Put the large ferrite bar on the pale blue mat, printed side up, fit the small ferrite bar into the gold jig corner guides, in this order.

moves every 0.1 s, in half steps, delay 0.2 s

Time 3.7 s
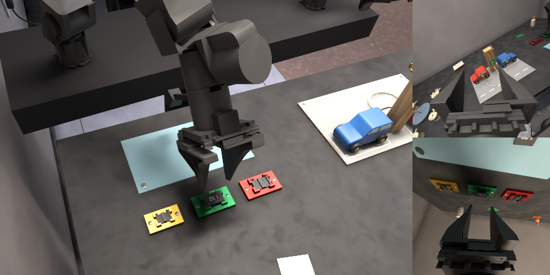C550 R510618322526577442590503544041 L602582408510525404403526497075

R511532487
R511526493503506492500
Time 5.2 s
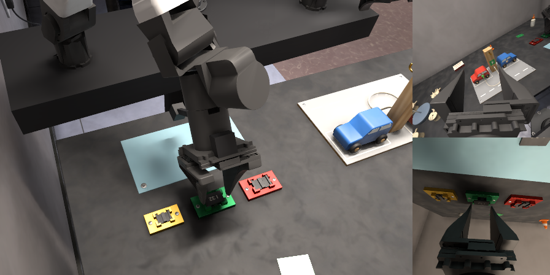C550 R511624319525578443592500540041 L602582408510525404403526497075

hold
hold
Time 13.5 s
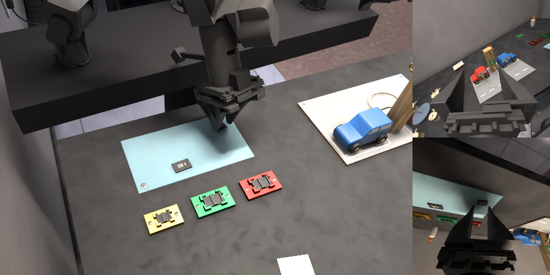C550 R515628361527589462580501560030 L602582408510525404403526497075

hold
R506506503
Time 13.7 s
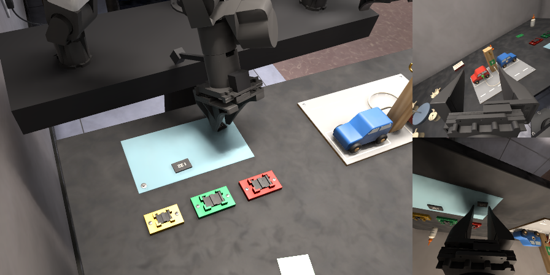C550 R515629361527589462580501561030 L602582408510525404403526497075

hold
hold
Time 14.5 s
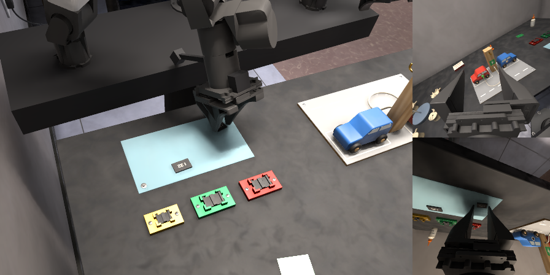C550 R515629361527588462580501561030 L602582408510525404403526497075

hold
R502502502500502498497
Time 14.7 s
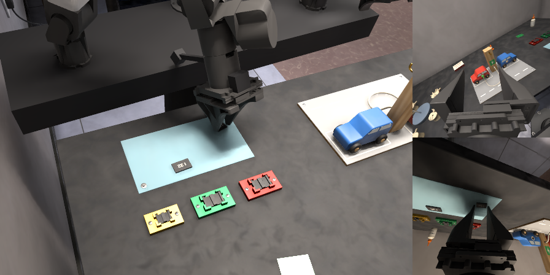C550 R515629361528588463580500561024 L602582408510525404403526497075

hold
R502502502500502498497
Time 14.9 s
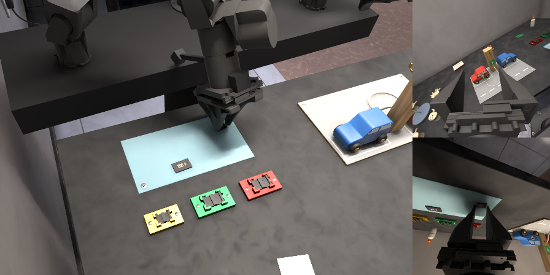C550 R515629361528588463580500561024 L602582408510525404403526497075

hold
hold
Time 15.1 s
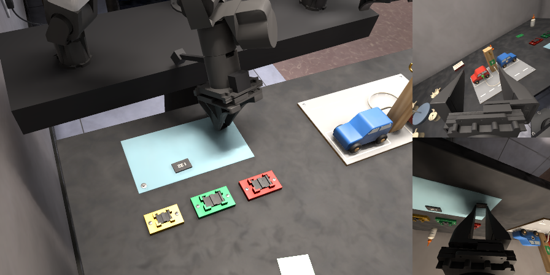C550 R515629361528588462580500560021 L602582408510525404403526497075

R494490503502502500500
R488476499504504500500
R481460488
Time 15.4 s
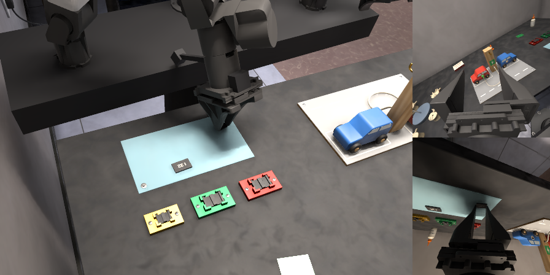C550 R515629361528588462580500560021 L602582408510525404403526497075

R473452475506504503500
R464456450511506505500
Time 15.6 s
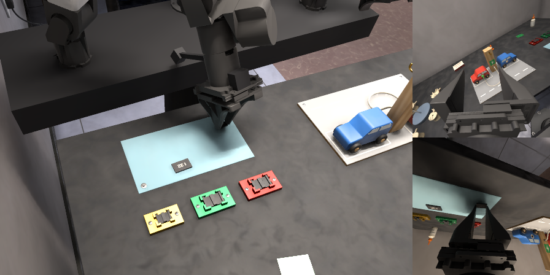C550 R515627361529588462580499560021 L602582408510525404403526497075

R455462427513506507500
R443474410515506508500
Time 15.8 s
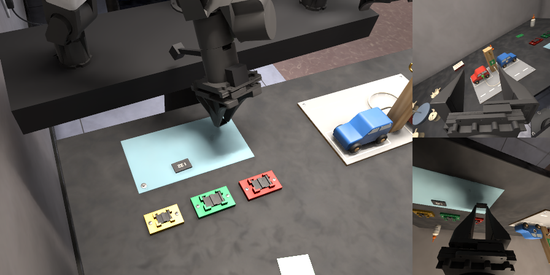C550 R514622357529588462582498557021 L602582408510525404403526497075

R438482400517506508500
R436488397517504506500
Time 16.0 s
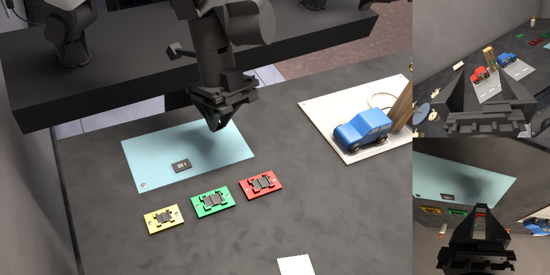C550 R510619349526589462585497552021 L602582408510525404403526497075

R436492397519502506500
R440496402517500504500
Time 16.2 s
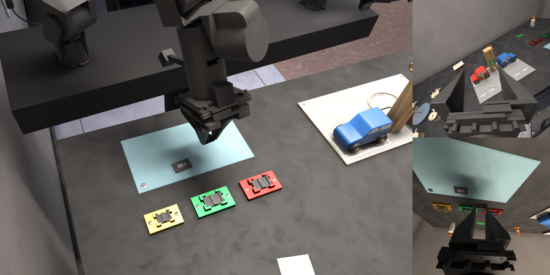C550 R507618341524590463587497549021 L602582408510525404403526497075

R445500410516500502500
R453506423516498502500
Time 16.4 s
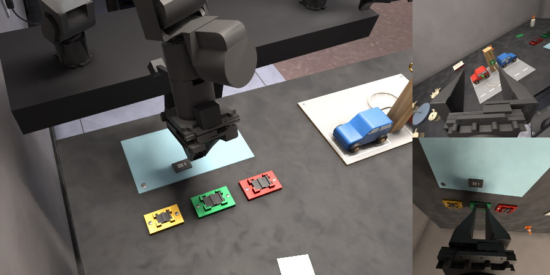C550 R502617332522591465589496545021 L602582408510525404403526497075

R460510432514498500500
R469516443512498501500
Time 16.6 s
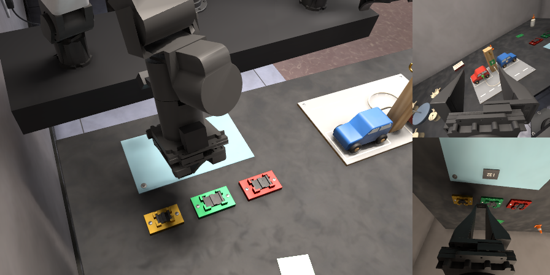C550 R497617323521592467590495543021 L602582408510525404403526497075

R474522453510498501500
R484528464508498499500
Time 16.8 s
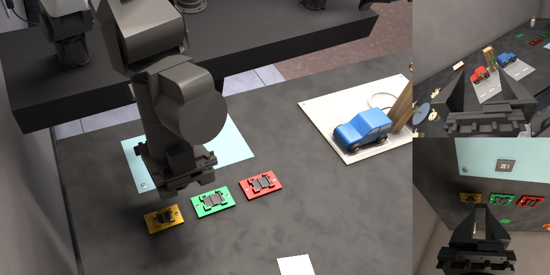C550 R494618316520593469591494541021 L602582408510525404403526497075

R491532473
R496528486
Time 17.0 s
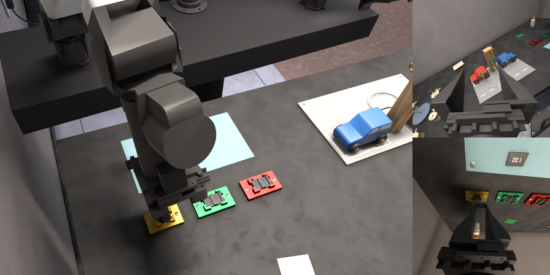C550 R492620312519594471591494541021 L602582408510525404403526497075

R503522492
hold
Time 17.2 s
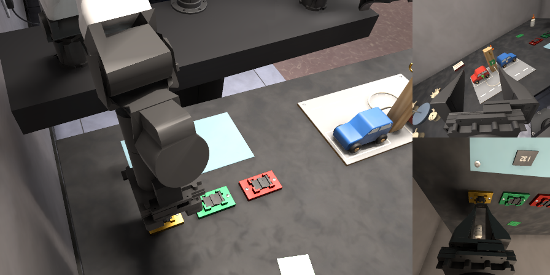C550 R491623311518595473591494541021 L602582408510525404403526497075

R507508495498498496500
R506504497
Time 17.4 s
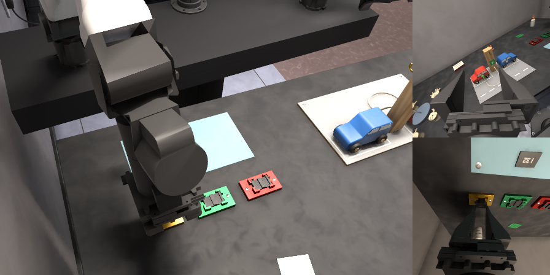C550 R491624311519595473591494541021 L602582408510525404403526497075

hold
hold
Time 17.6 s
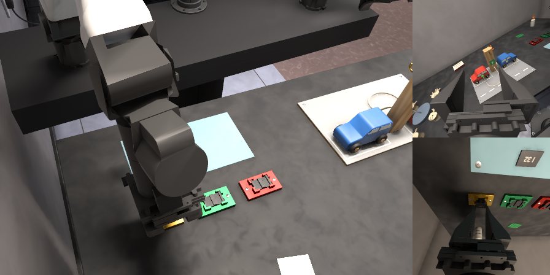C550 R491624311519594473591493541021 L602582408510525404403526497075

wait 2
R504504500
R506506501
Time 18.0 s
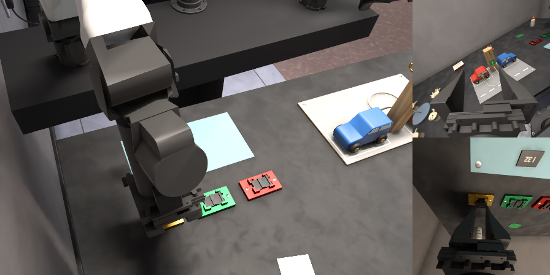C550 R491624311519594473591493541021 L602582408510525404403526497075

R506508503
R506508503
R506508501
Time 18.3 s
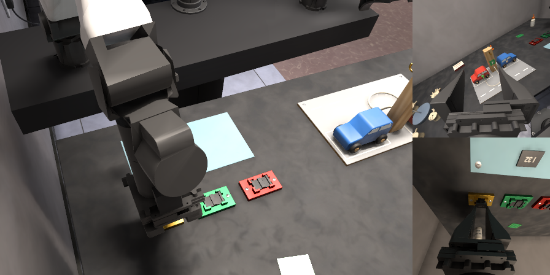C550 R491624311519594473591493541021 L602582408510525404403526497075

R506506501
hold
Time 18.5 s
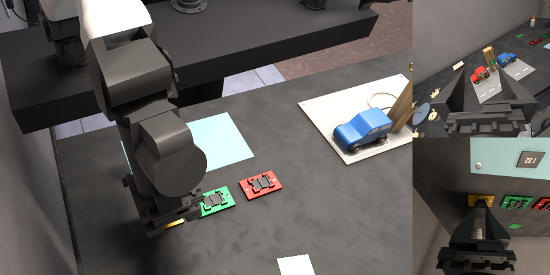C550 R491625311519594473591493541021 L602582408510525404403526497075

hold
hold
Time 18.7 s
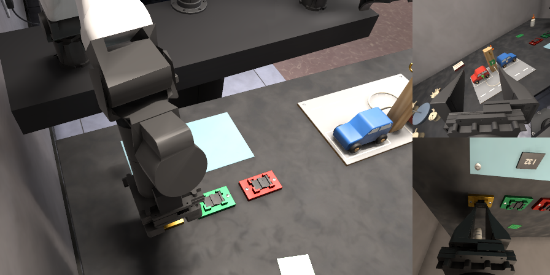C550 R491625311519594473591493542021 L602582408510525404403526497075

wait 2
R504506500
R502508498
R500508498
R500508498
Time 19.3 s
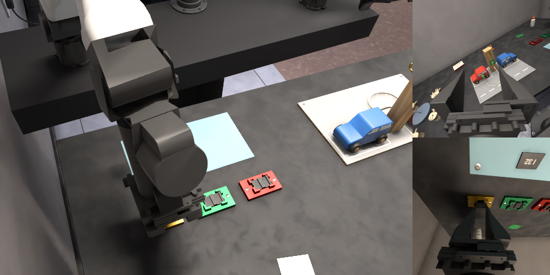C550 R491625311520594472591493542021 L602582408510525404403526497075

R500506496
R500506496
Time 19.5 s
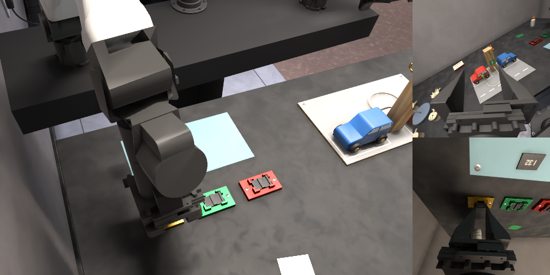C550 R491626311519594473591493542021 L602582408510525404403526497075

R497504494
R497504492
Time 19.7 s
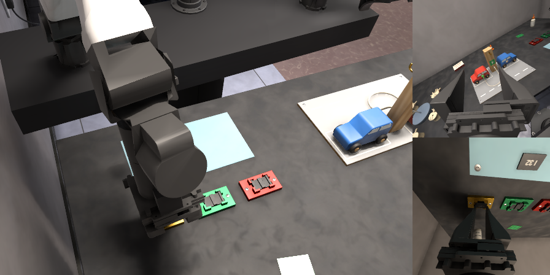C550 R491626311520594472591493542021 L602582408510525404403526497075

R497504490
hold
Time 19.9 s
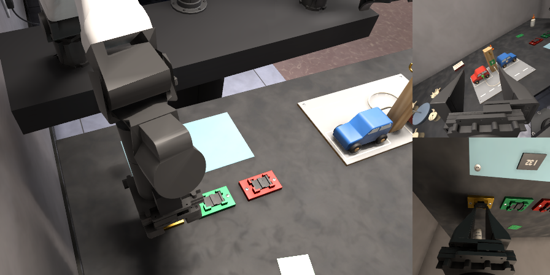C550 R491626311520594473591493542021 L602582408510525404403526497075

R497504490
R497504490
